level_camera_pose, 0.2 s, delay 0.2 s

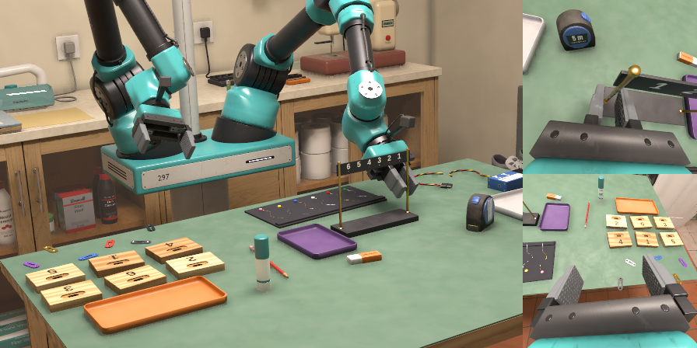R -221 434 1782, 28 49 -82, -84 -28 -46, 94. L 273 536 1738, 38 62 -69, -87 0 -49, 20. Camera 1401, -1 27 96, 100 5 0
R445608696528549418416472454094 L568634685538562431413500451020

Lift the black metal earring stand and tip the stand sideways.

L569634683538561431413500451020
